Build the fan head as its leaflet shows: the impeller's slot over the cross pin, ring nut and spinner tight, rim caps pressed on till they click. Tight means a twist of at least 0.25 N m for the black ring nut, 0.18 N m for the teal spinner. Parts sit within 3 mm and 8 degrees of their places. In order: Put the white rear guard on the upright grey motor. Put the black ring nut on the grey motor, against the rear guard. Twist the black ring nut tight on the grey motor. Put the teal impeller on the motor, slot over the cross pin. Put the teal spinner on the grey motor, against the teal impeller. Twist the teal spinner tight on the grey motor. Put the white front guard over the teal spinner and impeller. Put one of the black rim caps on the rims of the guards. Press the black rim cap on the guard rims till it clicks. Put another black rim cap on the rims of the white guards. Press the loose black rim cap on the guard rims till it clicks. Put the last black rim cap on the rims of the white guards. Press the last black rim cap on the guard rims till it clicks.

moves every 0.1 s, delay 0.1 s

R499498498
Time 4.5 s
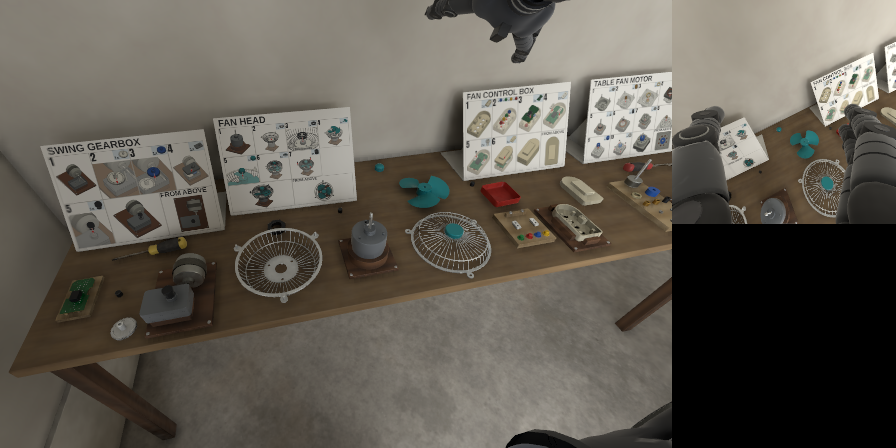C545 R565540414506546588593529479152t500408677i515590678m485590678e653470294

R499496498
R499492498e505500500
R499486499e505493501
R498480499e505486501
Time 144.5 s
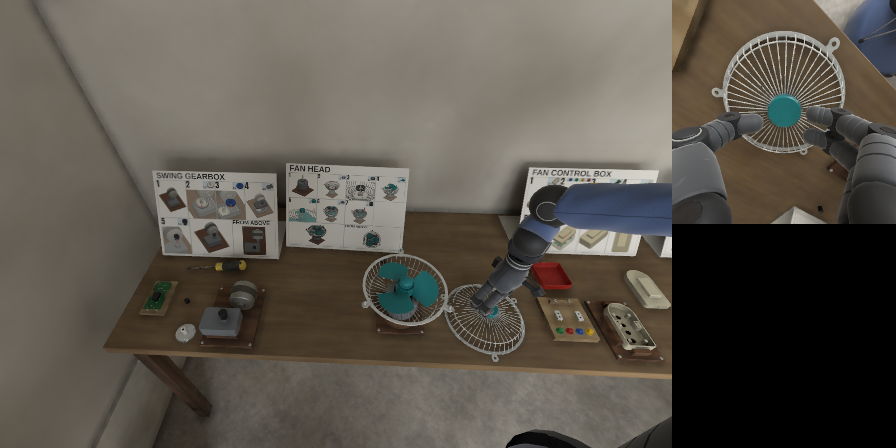C545 R610703370500600500415500448049t500463660i515535661m485535662e677560306

R499514498t500505499i500496499m500495499
R499513499
R500510498i500496499
R500504498t500503499i500494499m500496499
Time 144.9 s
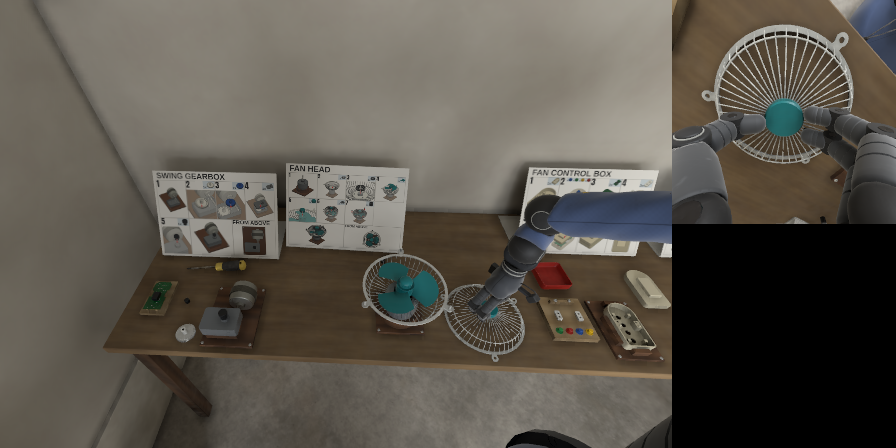C545 R610709370500600500414500448042t500467659i515532661m485532661e676562308

Rm500499499
Rt500503499i500498499m500497499
Rt500507498i500495498m500495498
Rt500511496i500493497m500492497
Ri500492497m500491497
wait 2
R503490499
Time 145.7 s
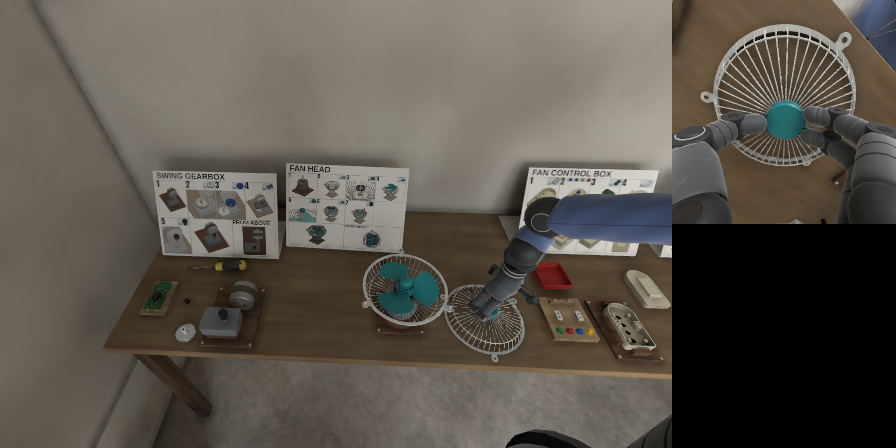C545 R610710370500600500414500448041t500468659i515531661m485532661e676562309

R506479498500501500500
R507464498500505500500
R506452498500510500500
R502444499500514499500e509487483
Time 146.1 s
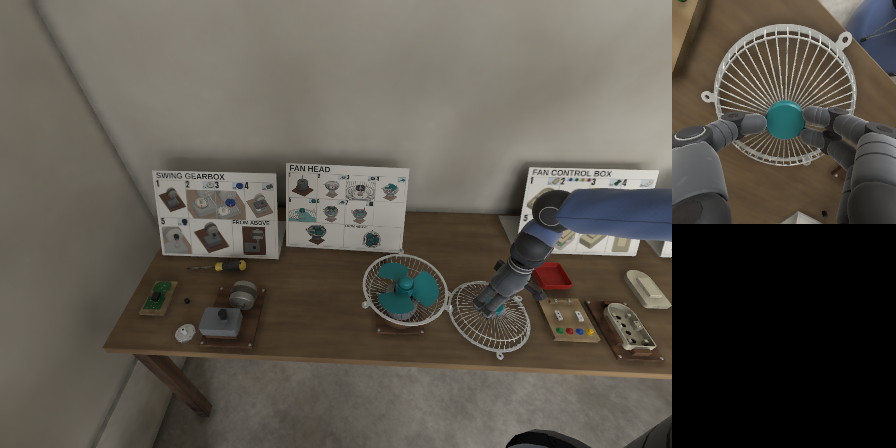C545 R612702369500600500413500450041t500468659i515531661m485532661e678560303

R497442500500515499500
R490443501499516500500
R484445500499516500500
R475448501499516499500
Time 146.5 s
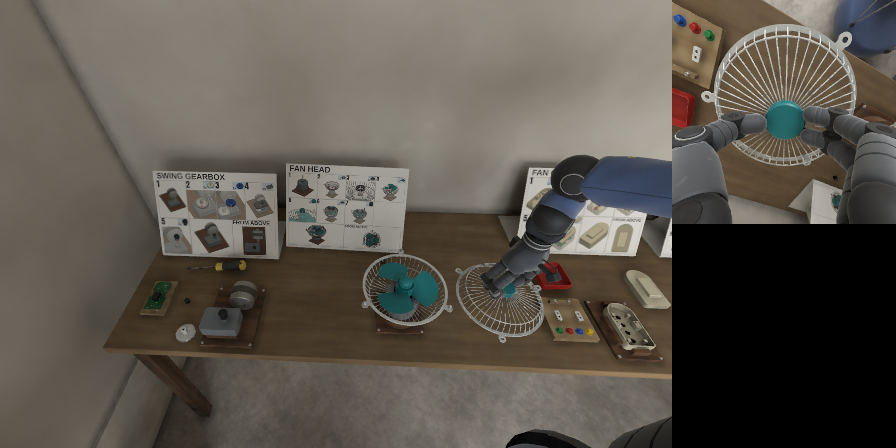C545 R612680370500600501405500470041t500468659i515531661m485532661e682556296

R466453501499516499500
R457461501499516500500
R452468502499516500500
R447477502499516500500
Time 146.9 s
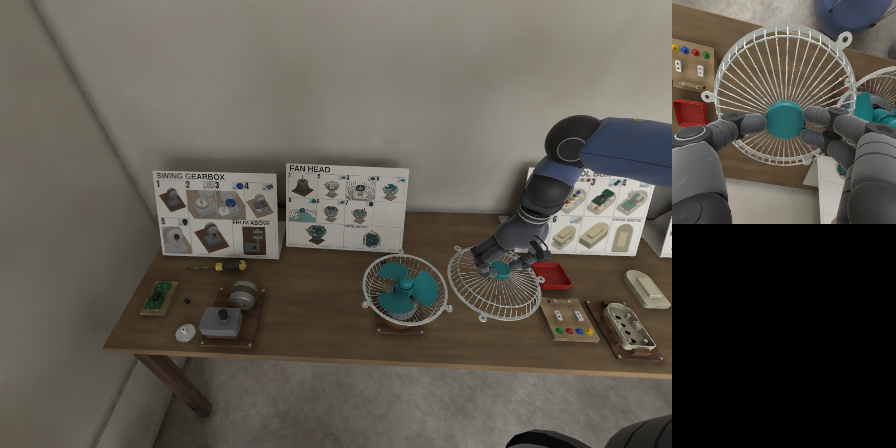C545 R599661370500600501400500493041t500468659i515531661m485532661e679553302

R444485502499516500500
R442492501499515500500
R443497501499515500500
R444502501500516500500
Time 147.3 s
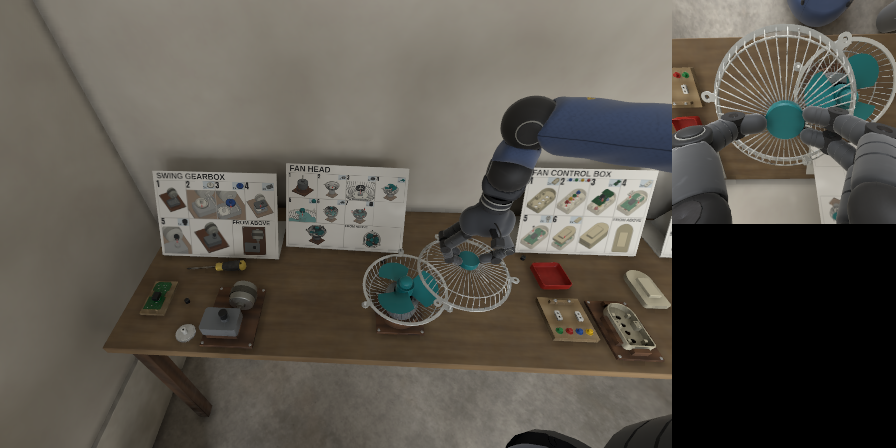C545 R577654371500600500401500516041t500468659i515531661m485532661e669551321

R445506501500516500500
R448510501500514501500
R454513501500513501500
R469513500500509501500
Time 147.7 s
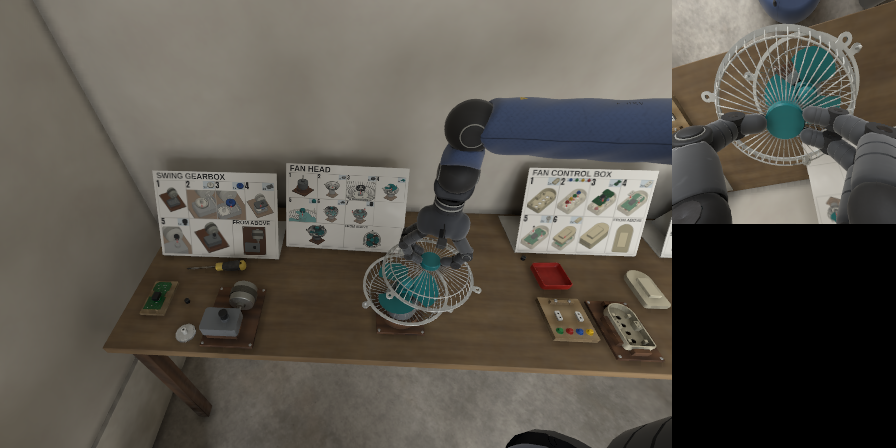C545 R555657372501600500407501537041t500468659i515531661m485532661e654552340

R483510499500505500500
R494505498501502500500
R498501499501501501500
Re495456503
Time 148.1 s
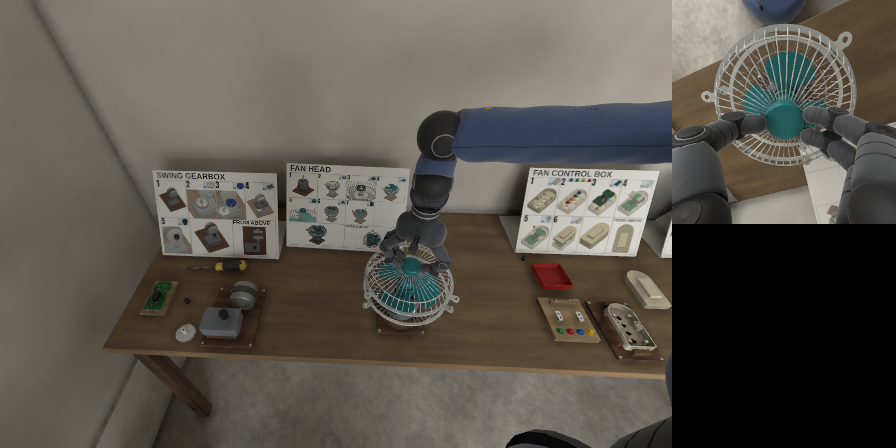C545 R546662372501600500411501546041t500468659i515531661m485532661e647555346

R499498499
Re492455506
Re492456505
hold
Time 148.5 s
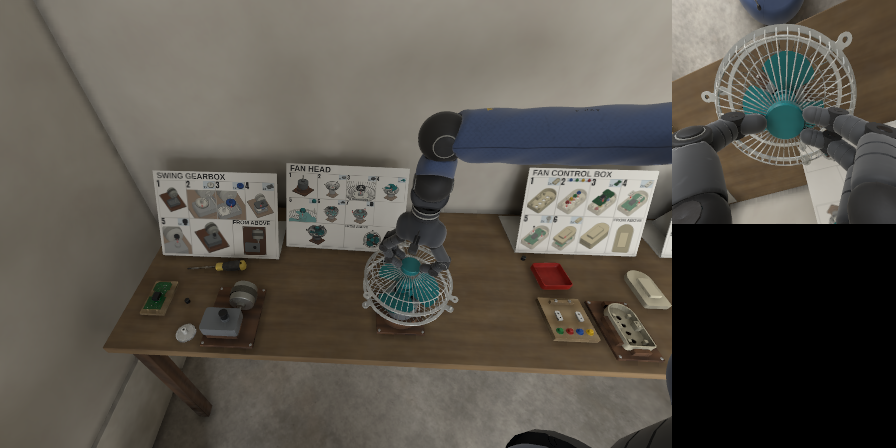C545 R546662373500600500411500546041t500468659i515531661m485532661e647555346

hold
R499505498e499497501
R499512499500500499500e496493504
R499515499e496494504
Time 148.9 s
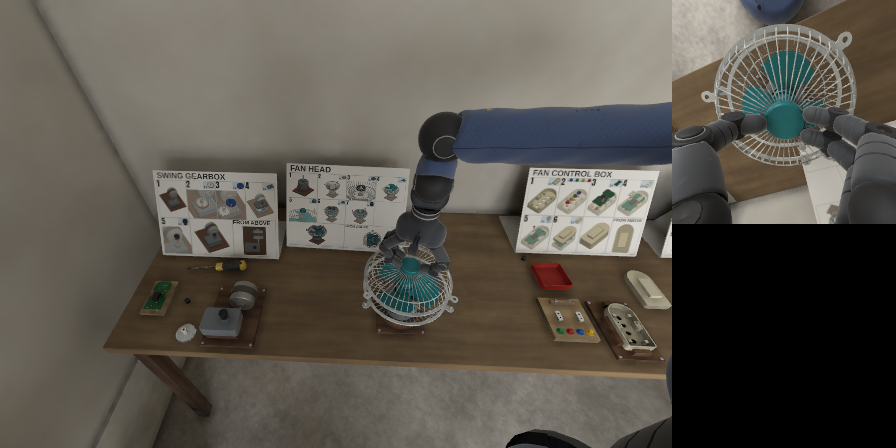C545 R546663373500600500411500546041t500468659i515531661m485532661e647555346

R499513498e498497503
R499507498501500500500
hold
R500498498
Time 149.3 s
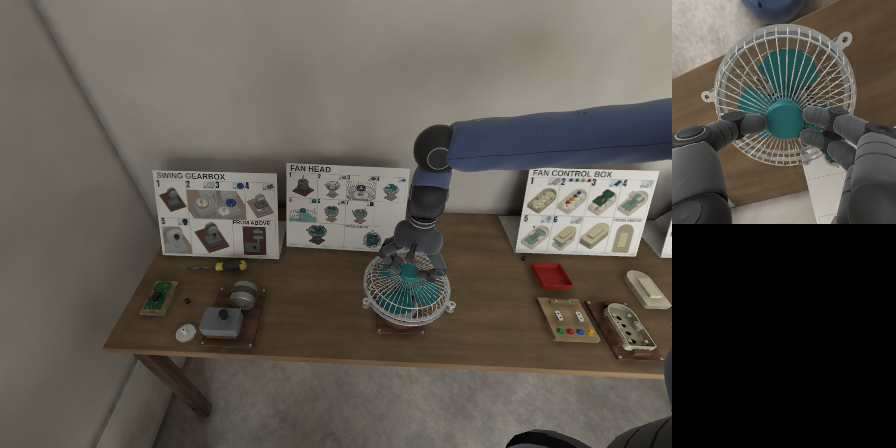C545 R546669373501600500411501546041t500468659i515531661m485532661e645553348

hold
hold
R499500499e500498501
R499502499
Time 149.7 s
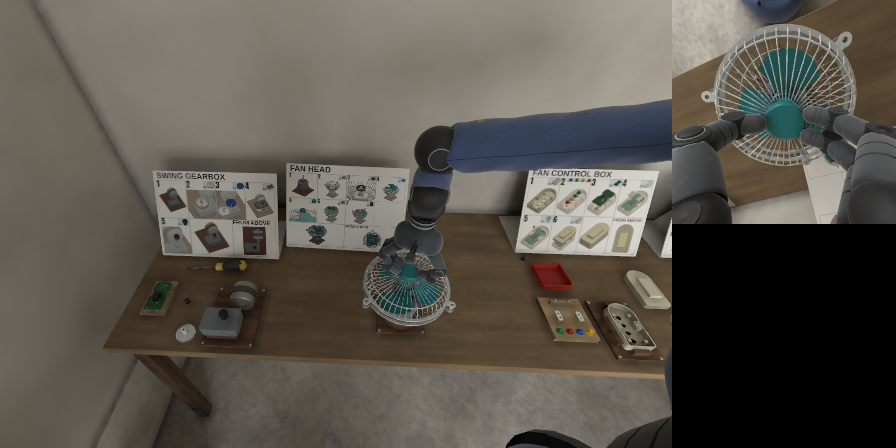C545 R546669373501600501411500546041t500468659i515531661m485532661e645553348

R499503499
R499503498
R499502498
R499502499
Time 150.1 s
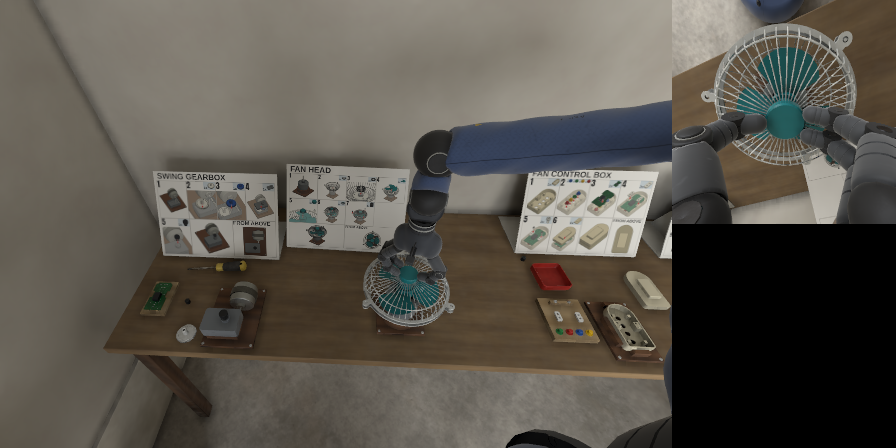C545 R546672373501600501411500546041t500468659i515531661m485532661e644554348

R499503499
R499503499
R499502498
R499502499
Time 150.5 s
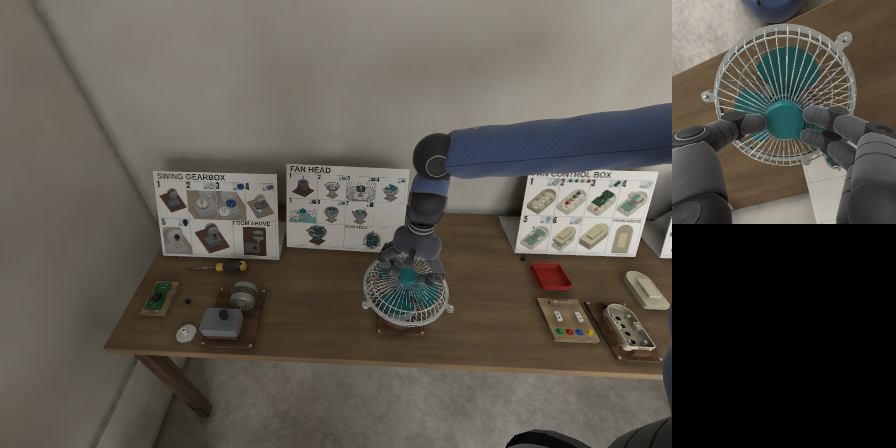C545 R546674373501600501411500546041t500468659i515531661m485532661e644555349

Re497490502
Re497488502
Re498492501
Re500496500
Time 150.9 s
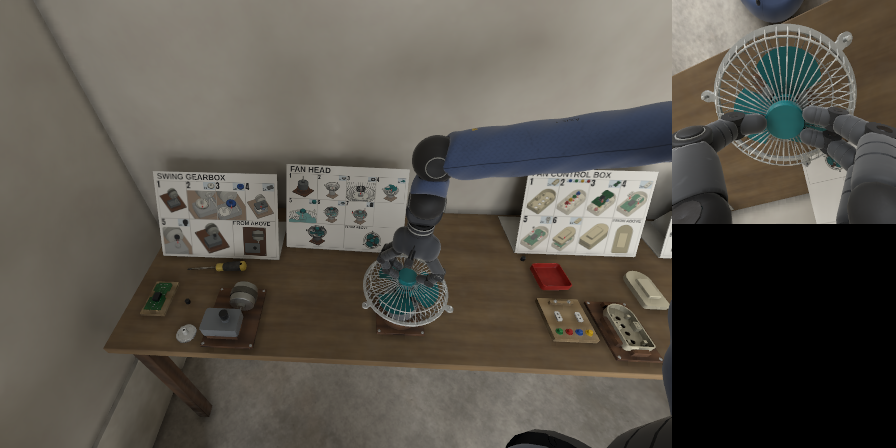C545 R546674373501600501411500546041t500468659i515531660m485532661e643553349

Re499495500
Re499495500
R499498499t500509496i500494497m500494498
Rt500503499i500498499m500498499e500497500
Rt500499500i500501500m500501500
R499497498t500497500i500502500m500502500
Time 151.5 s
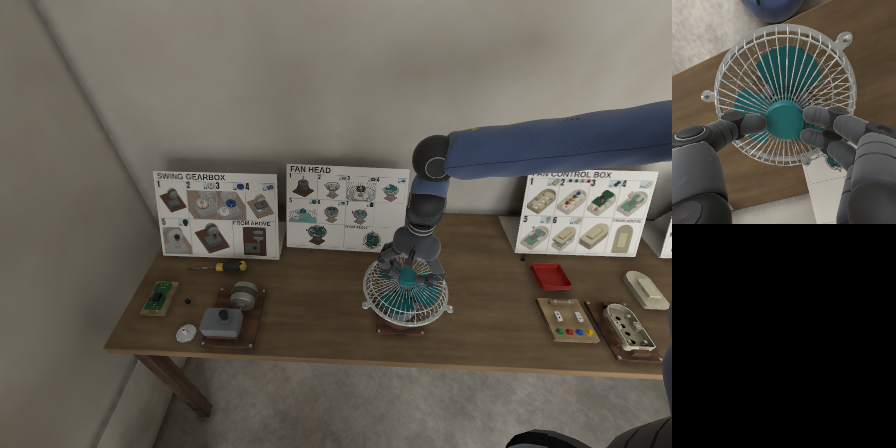C545 R546674373501600501411500546041t500468659i515531660m485532661e643553349

R499496498t500496500i500504500m500504500
R499495499t500495501i500504501m500504501
R499493499t500497501
R499489499m500501501
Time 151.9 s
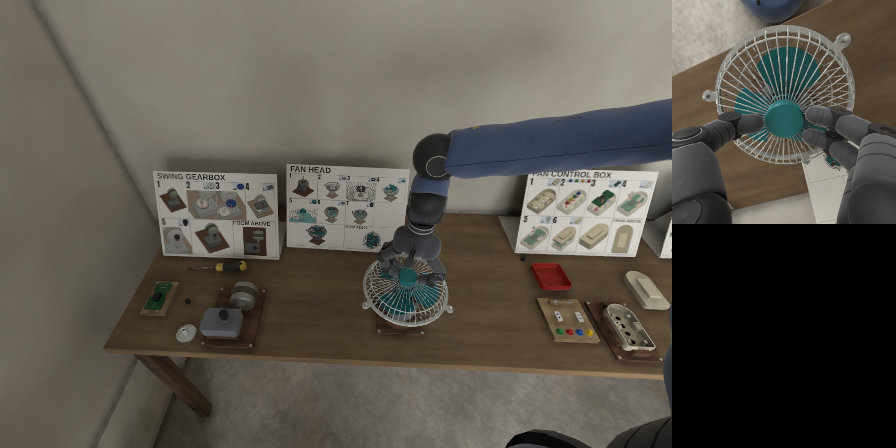C545 R546673373501600501411500546049t500463660i515535661m485535661e644552349

R499484498e498480500
R499482498
R499482499
R500489498
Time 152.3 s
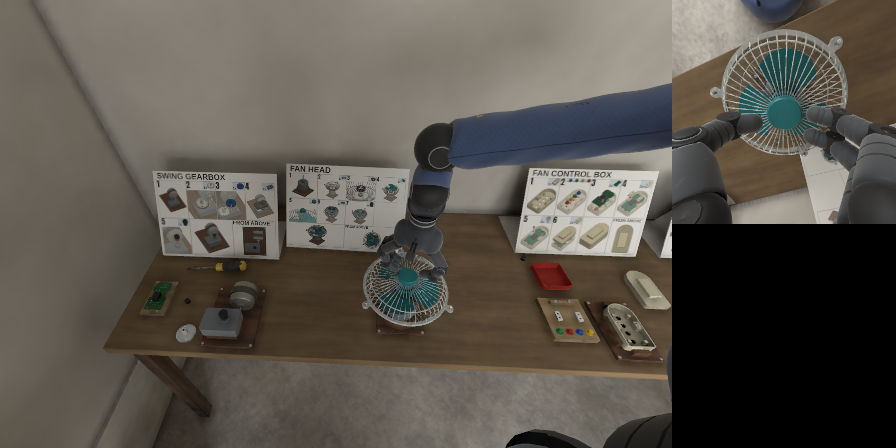C545 R546667373501600501411500546051t500463660i515535661m485536662e643546349

R500495499
hold
hold
hold
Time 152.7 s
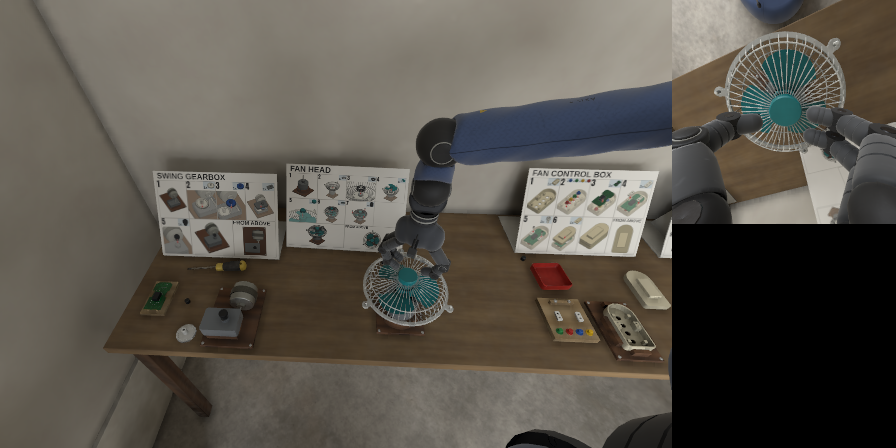C545 R546665373500600501411500546051t500463660i515535661m485536662e644545349

Rt500494506i500507506m500506506
Rt500480514i500524515m500523515
Rt500461517i500537517m500536517
Rt500457511i500541511m500542511
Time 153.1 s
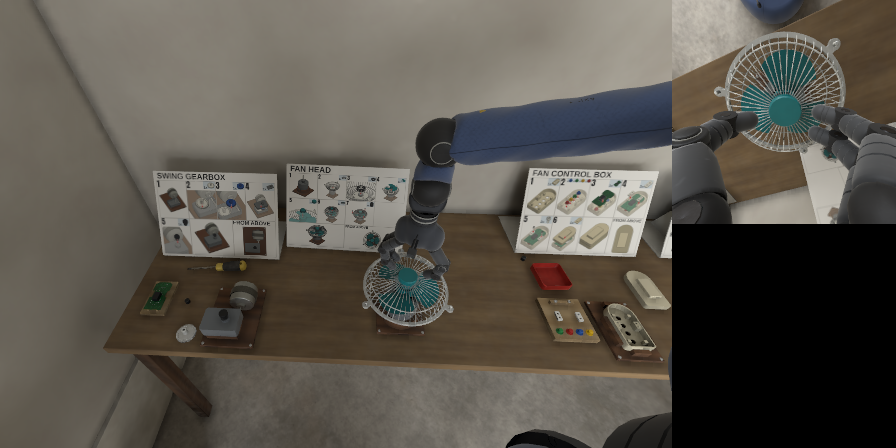C545 R546665373501600501411500546065t500456667i515544668m485544669e644545349

Rt500470504m500528503
Rt500483499
Rt500492498i500509499m500509498
hold
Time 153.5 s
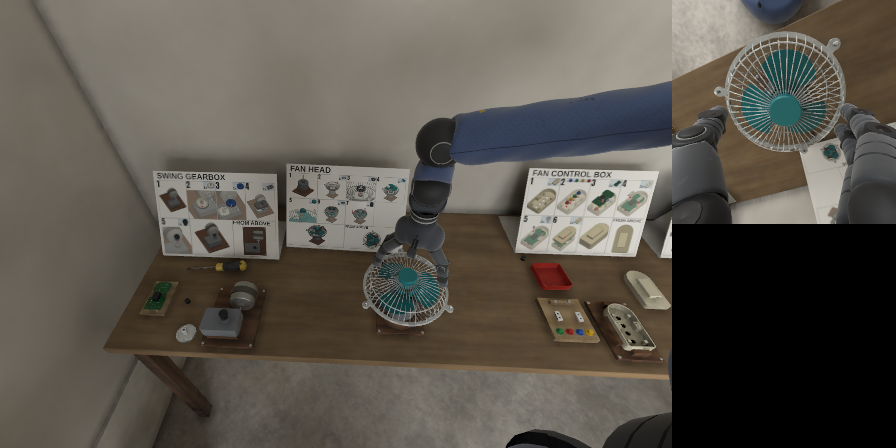C545 R546665373501600501411500546151t500412678i515585679m485585679e644545349

Rm500505499
R497497499t500504500i500496500m500496500
R488491499502497500500t500512500i500488500m500488500e493492505
R476485499504493500500t500512500m500488500e481479513
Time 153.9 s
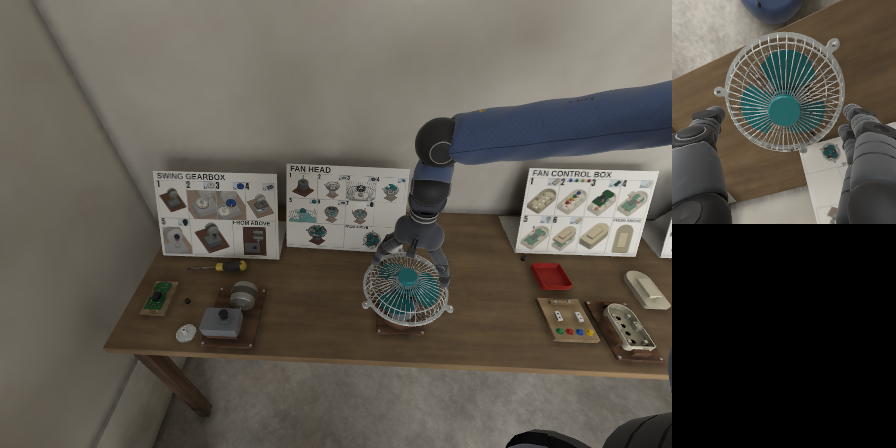C545 R546665373501600501411500546152t500410677i515589679m485590678e644545349

R459484500507488500500t500510499i500490499m500489499e469478522
R444488501508485501500t500507499i500490499m500489499e461487527
R437493501509483501500t500506500i500489500m500489500e454495530
R437496502509483502500t500506500i500488500m500488500e455499527
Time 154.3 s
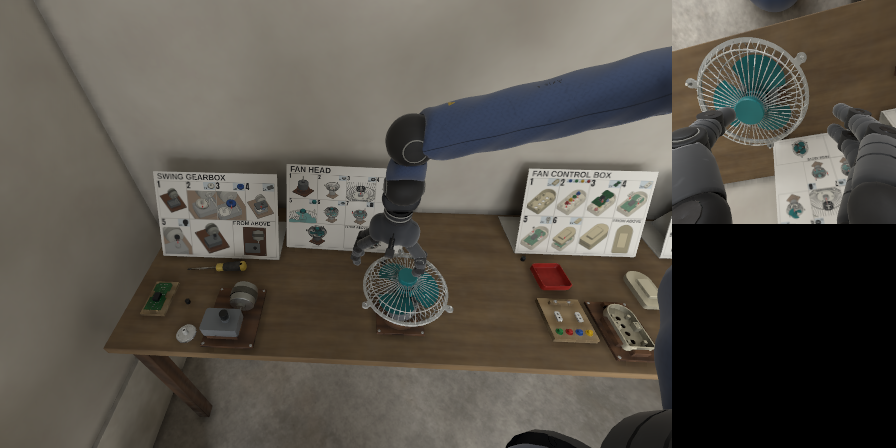C545 R527660374499599510404496529125t500425676i515572678m485571678e631537358

R438499502509483502500t500506500i500488500m500487500e456502525
R439502501509483503500t500507500i500488500m500488500e456506522
R437502501508483503500t500508500i500488500m500488500e453508521
R437503501508483502500t500509500i500488500m500488500e454509519
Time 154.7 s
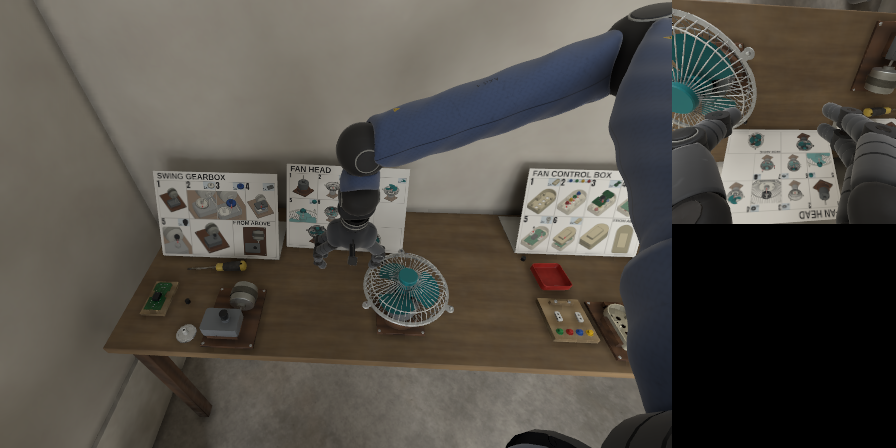C545 R501660375492597522400491504103t500432677i515559678m485557678e609537370

R437505502507483502500t500509500i500488500m500488500e455510516
R437507502507483502500t500509500i500488500m500488500e455511514
R438507503506483501500t500509500i500488500m500488500e456510512
R437508502505483501500t500509500i500488500m500488500e453512511
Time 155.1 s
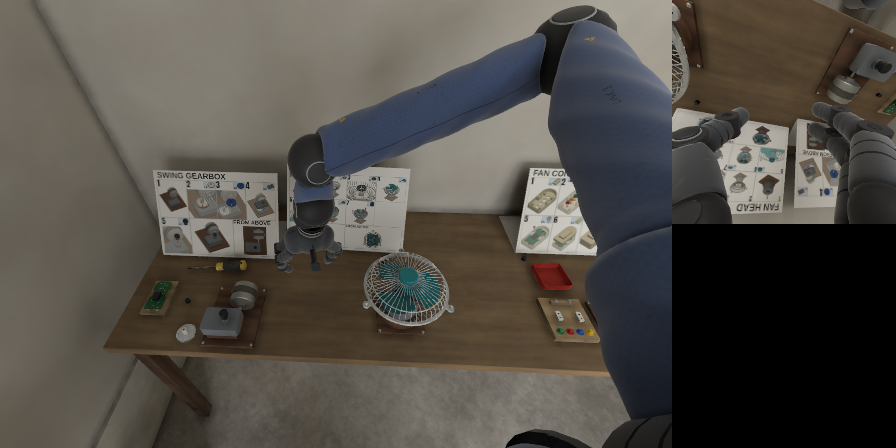C545 R475663377485595528403491479079t500443677i515545678m485543678e587539377

R438511502504483500500t500511500i500488500m500488500e455513508
R438511503503483500500t500512500i500488500m500488500e455513506
R438512503502484498500t500512500i500488500m500488500e452513504
R438511503501484498500t500512500i500489500m500490500e449513503
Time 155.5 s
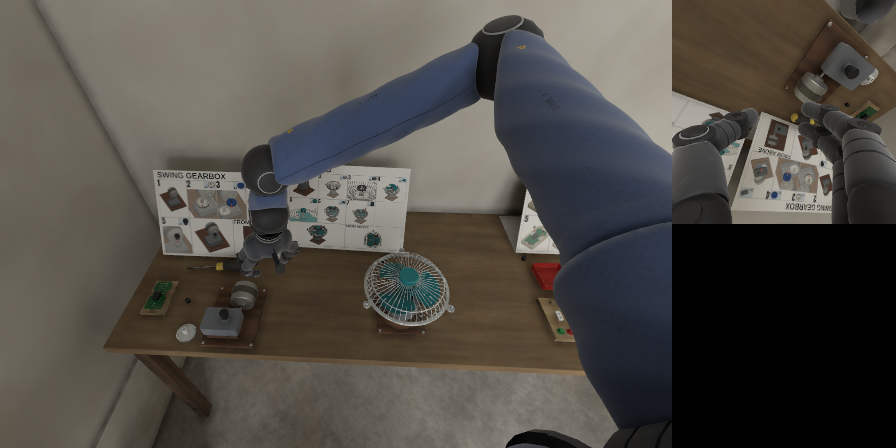C545 R449667378479594528411493456052t500456677i515531678m485529678e565543381

R438515503500483497500t500512500i500495500m500495500e446513501
R439516504500483496500t500512500i500496500m500497500e447521499
R440518504499483494500t500512500i500498500
R440521503497484494500t500502499i500496499m500496499
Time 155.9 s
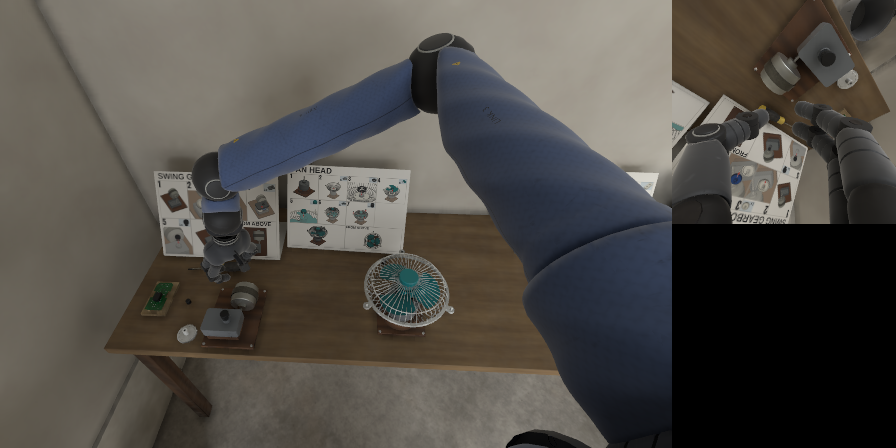C545 R424675380480595522423499436030t500470677i515523678m485522678e542548382

R440521504496484493500t500507497i500491497m500492497
R443524503495484492500t500502500i500499500m500499500
R446526503495484492500t500510498i500495499m500496499e430517478
R451530502494484492500t500515495i500492497m500492497e427519473
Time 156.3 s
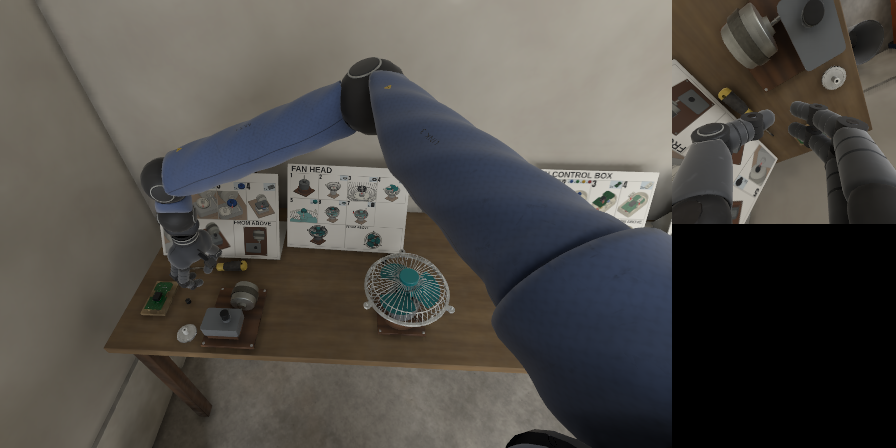C545 R400685381487598511441501419019t500476675i515518677m485518677e515556376

R458534503494485492500t500498501i500503501m500503501
R465537502494486492500t500495503
R477531501496490494500t500492504
R488522500498494497500
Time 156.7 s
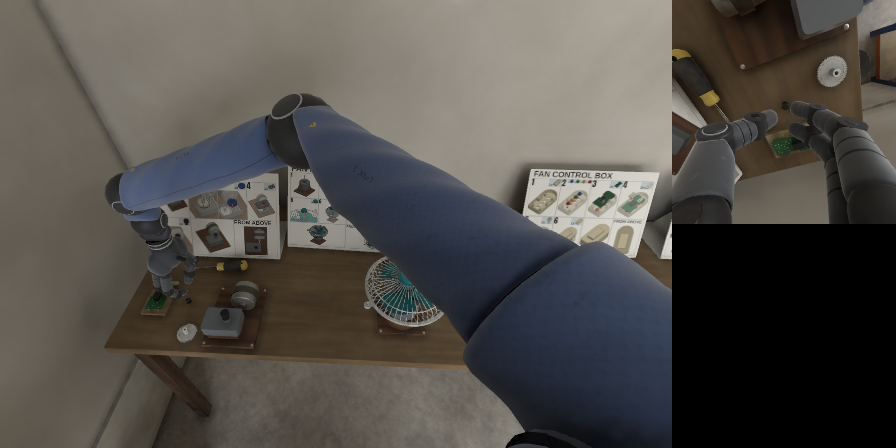C545 R384699382498600499459498409018t500479676i515519678m485519677e486565364

R497511500500497499500
R501504499
hold
hold
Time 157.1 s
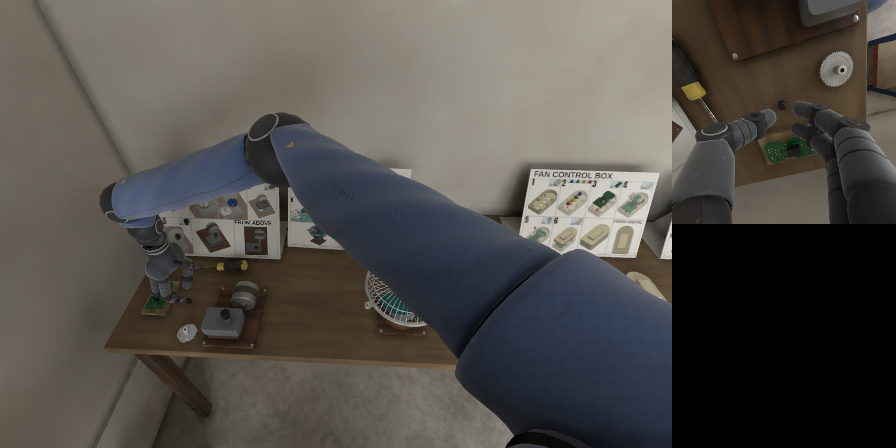C545 R382704382500600498463498407020t500478677i515520678m485520678e478570358

hold
hold
R500499499
R501499499
hold
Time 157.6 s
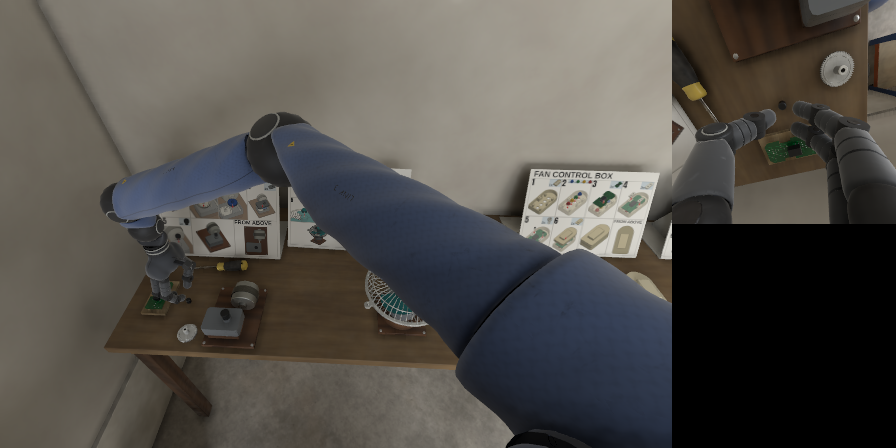C545 R382704383499600498463498407020t500478677i515520678m485520678e478570358

hold
R501499499
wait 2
R500506502
R501514504500499500500
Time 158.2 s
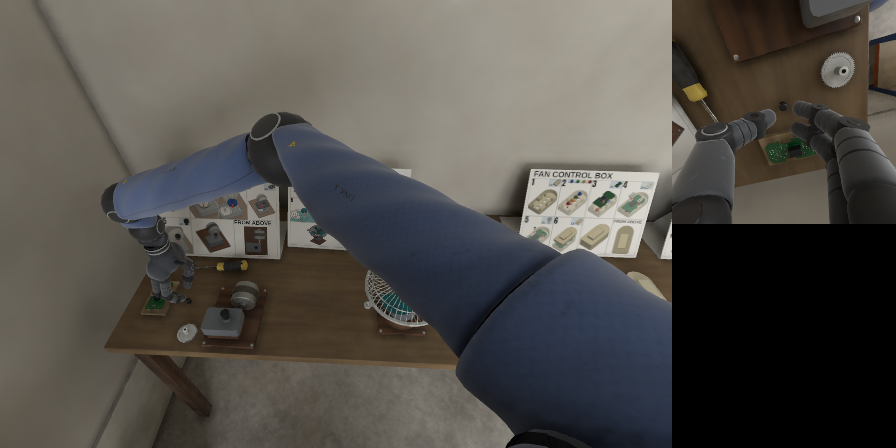C545 R383704383499600498463498407020t500478677i515520678m485520678e479570359

R501517503
R500515501
R500514499
R501514498t500504500i500496500m500496500e496519496
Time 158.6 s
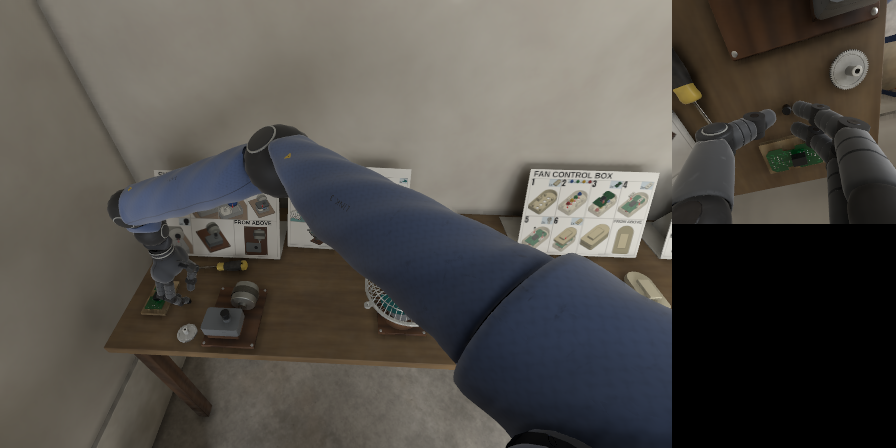C545 R383711384500600498464498407020t500478677i515520678m485520678e477575356

R501513499t500505500i500495500e497520496
R501513498t500505500i500495500m500495500
R500506499t500505500i500495500m500495500
Rt500505500i500495500m500496500
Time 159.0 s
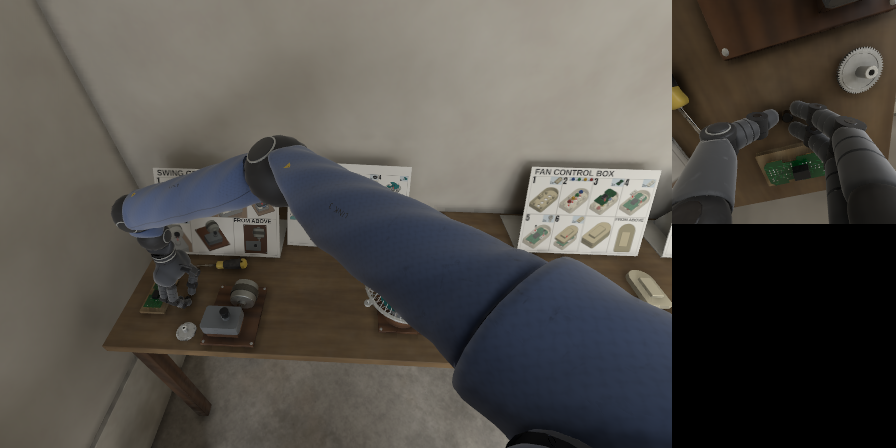C545 R383715384500600498464498407012t500482677i515516678m485517678e476579355

Rt500504500i500495500m500495500
Rt500505500i500495500m500495500
Rt500501500i500495500m500495500
Ri500495500m500495500
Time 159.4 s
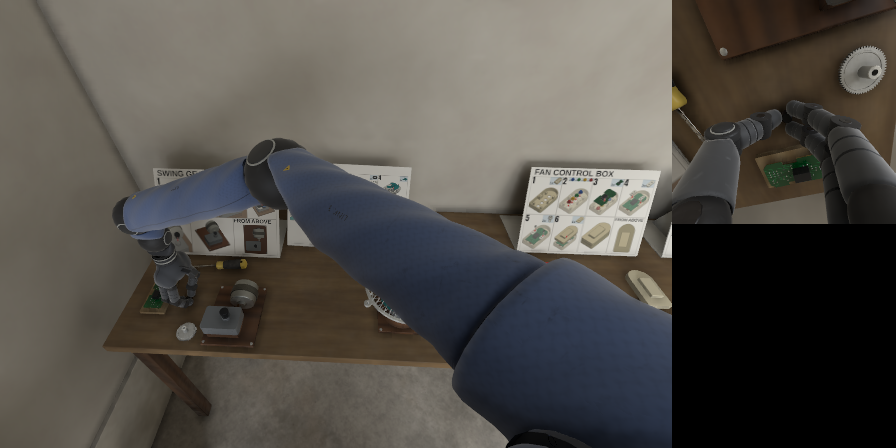C545 R383715384500600499464499407004t500486677i515512678m485512678e476579355

Rt500503499i500498499m500498499
Rt500505498i500498498m500498498
R500498499i500498498
R500490499
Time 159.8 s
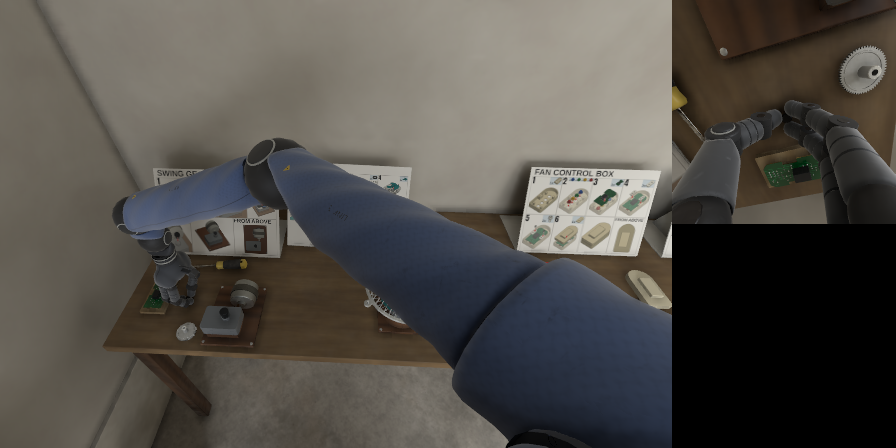C545 R383715384500600499464499407002t500486677i515510678m485511678e476579355

R502478499500501500500
R509466498503506503500
R517460495505511506500
R526459495506514508500
